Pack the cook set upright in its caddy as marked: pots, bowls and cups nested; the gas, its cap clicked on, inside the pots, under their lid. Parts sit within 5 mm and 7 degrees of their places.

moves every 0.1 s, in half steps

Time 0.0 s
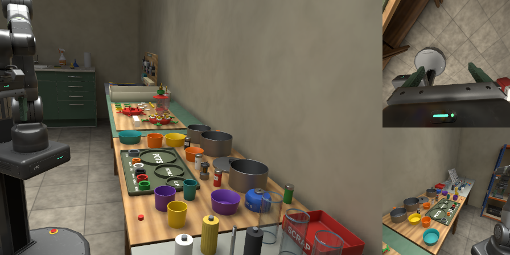C516 R366567458500600500461500408110e338476540

R500498503
B502498503
B508494511
B517488523
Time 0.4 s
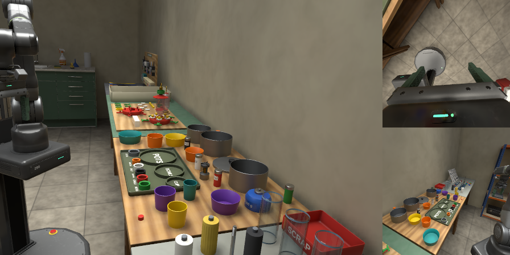C516 R369567458500600500463500407110e339476539

R503502497 B526482534
B533476544
B540471552
B546468560
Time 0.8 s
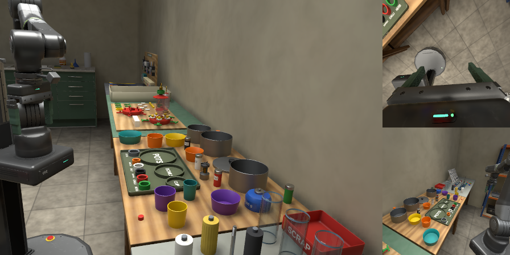C516 R395567451500600500476500403110e351476529

B550466566
B553464571
B556463573
B557463574
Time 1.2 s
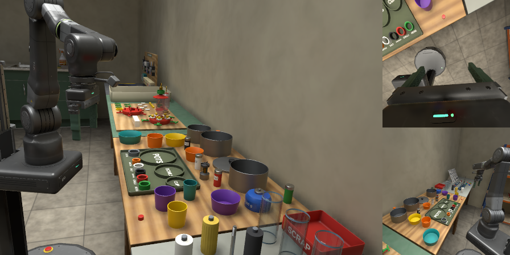C516 R435567448500600500498500400110e375476516

B555463573
B553464570
B549466565
B544470559
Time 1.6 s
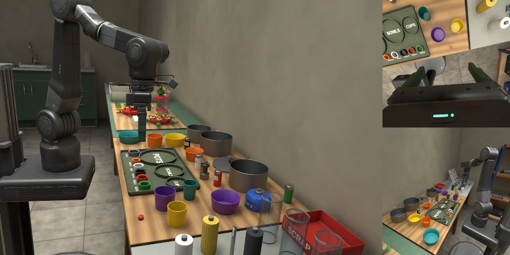C516 R473567454500600500518500402110e401476507

B538474551
B531478542
B524483532
B515489521
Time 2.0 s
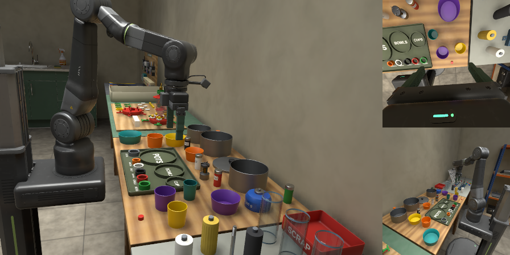C516 R493567461500600500530500405110e417476506

B507495509
hold
hold
hold
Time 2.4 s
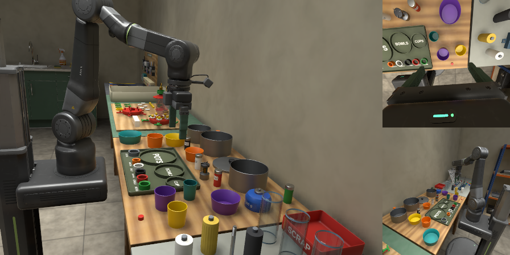C516 R494567462500600500530500405110e419476505

hold
hold
hold
R504488517
R513480536500500500460
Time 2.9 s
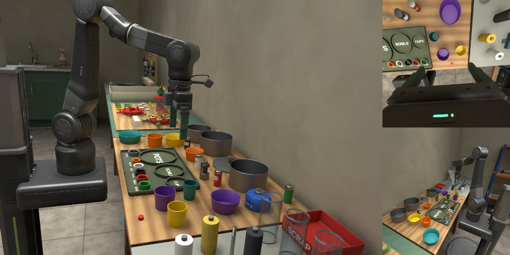C516 R495567462500600500530500405110e419476506

R525486566500500500460
R535500589500500500460
R540510601
R541516599
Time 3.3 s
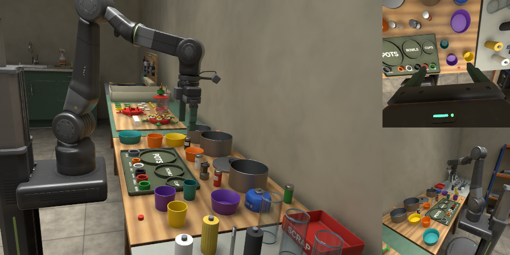C516 R502566480500600500530500405091e420476510

R541520599502500499460
R541524599502500499460
R540524598500500500460
R538526596500500500462
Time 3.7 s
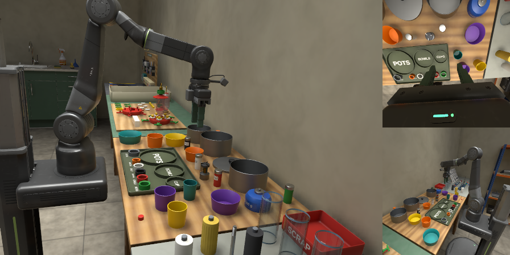C516 R511571501499600499530500405043e427478515

R540528598502500499500
R538528596
R538530596
R538530596
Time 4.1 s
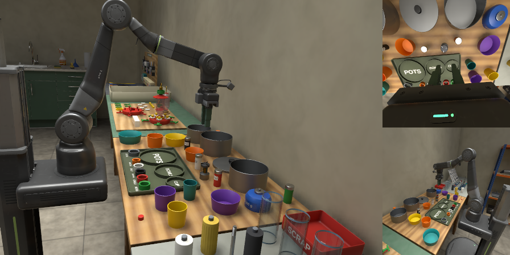C516 R520577522500600499530500405026e436481522

R540532595
R539532594
R537534592
R536534593
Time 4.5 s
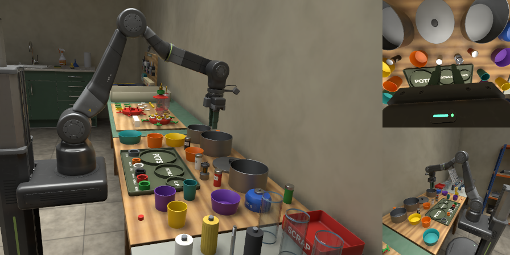C516 R530584543500600500530500405026e446487532

R536536593
R537538592
R538542589
R538544589
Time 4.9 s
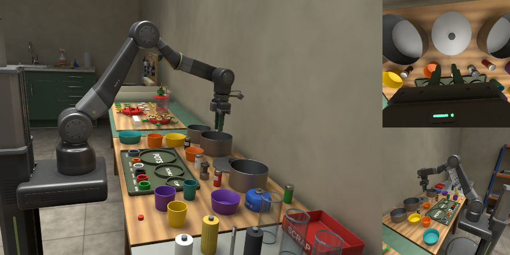C516 R538593563500600500530500405026e456497543

R535546589
R532548583502502499500
R525546563
R518538542
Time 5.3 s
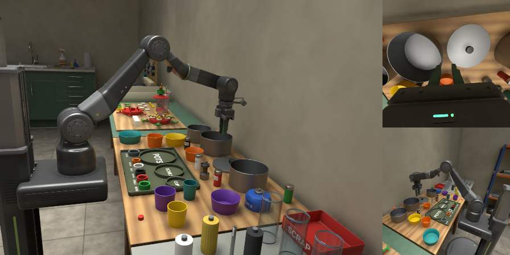C516 R545604581499600500529500404026e465508553

R510524521
R502514509
R498506501
hold
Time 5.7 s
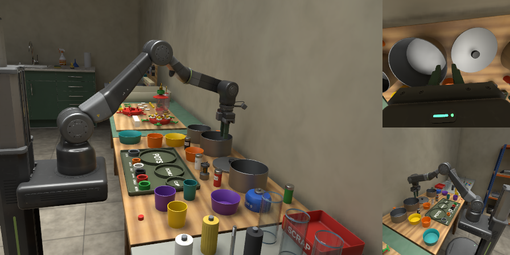C516 R547608584500600500529500404026e467512556

hold
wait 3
R497496497
hold
hold
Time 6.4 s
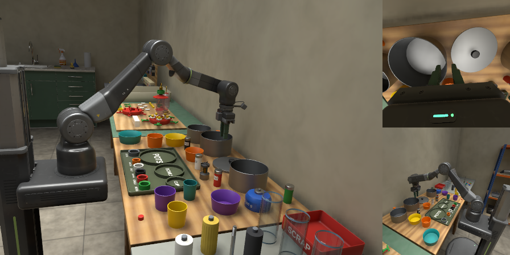C516 R547608584500600500529500404026e466511556

hold
R496514498
R493530498
R496540498
R499538498
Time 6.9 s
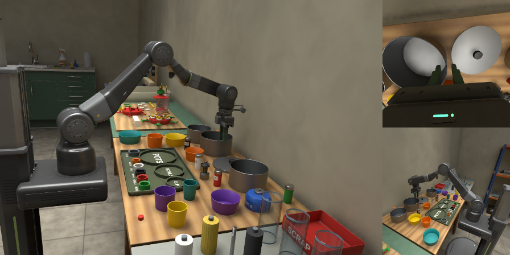C516 R546613584500600500529500404026e468513556

R499528498
R499514498
R497504500
R499500498
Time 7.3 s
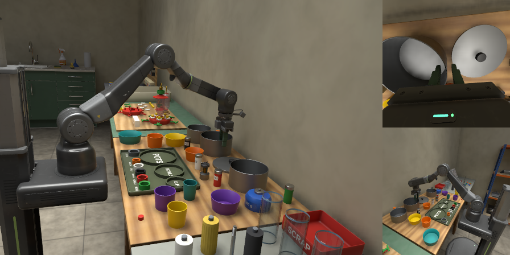C516 R546618584500600500529500404026e469515557

hold
R499498498500500500474
hold
hold
hold
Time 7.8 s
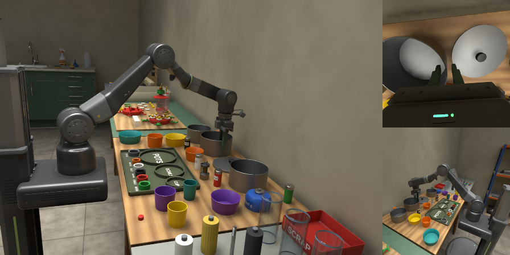C516 R546618584500600500529500404018e469515557

hold
hold
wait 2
R499478498
R497452497
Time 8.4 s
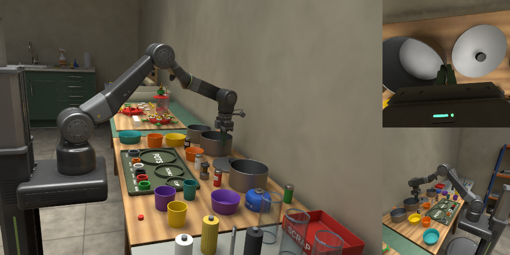C516 R546616584500600500529500404004e468514557

R489424494
R478408490
R456410477
R436426466
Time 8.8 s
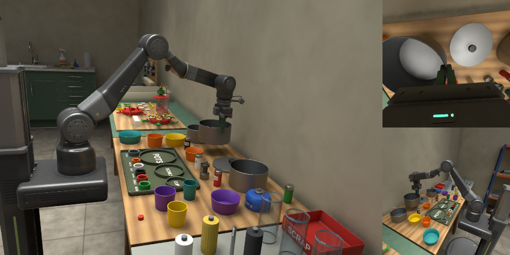C516 R541599581500600500530500404004e460504552

R419446459
R411464455
R407478451
R407488451
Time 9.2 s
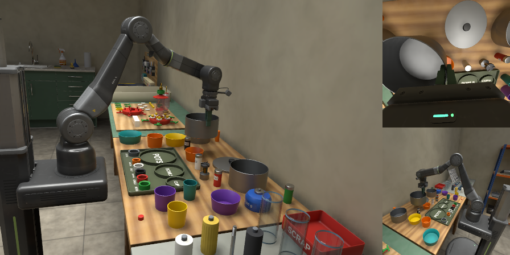C516 R523591572500600500530500404004e445490544

R406498452
R406504452
R407510451
R407516451
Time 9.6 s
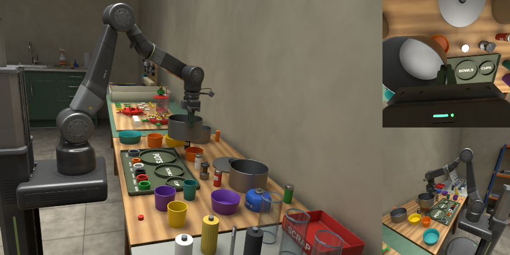C516 R503592561500600500529500404004e430481536

R408524452
R410530454
R415540457
R423548460
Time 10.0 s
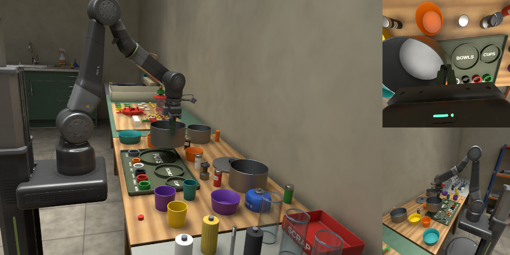C516 R486598553500600500529500404004e420477530

R444548472
R467542483
R486530493
R495516497
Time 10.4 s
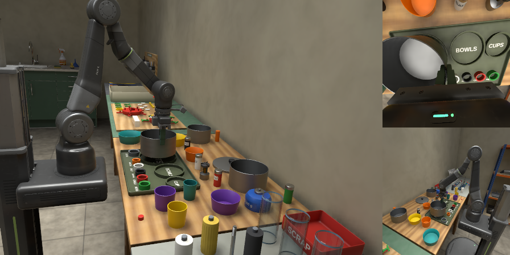C516 R475609547500600500529500404004e420477531

R497506500
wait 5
R500498500
hold
hold
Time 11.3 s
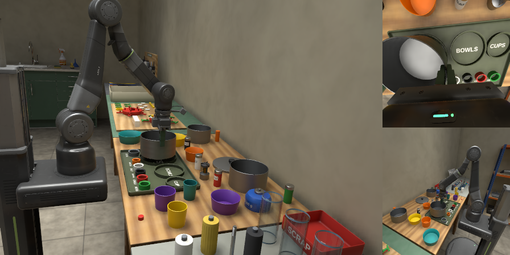C516 R475610548500600500529500404004e421478531

hold
R499510498
R499522498
R500526500
R498522501
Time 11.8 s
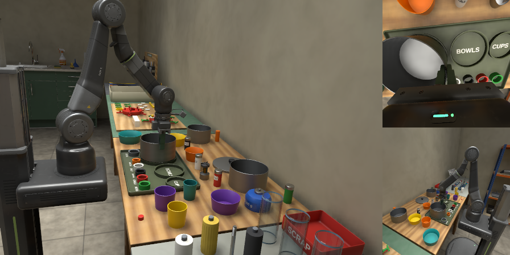C516 R475614547500600500529500404004e425479533

R497514500
R499510498500500500513
hold
hold
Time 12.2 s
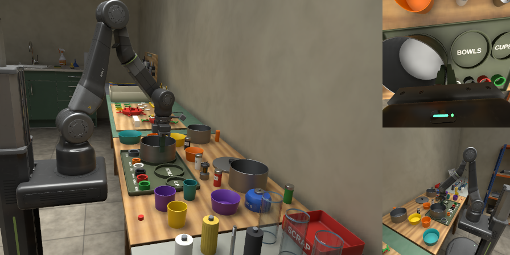C516 R475616547500600499529499404004e427480535

hold
hold
hold
R499478498
R500458500
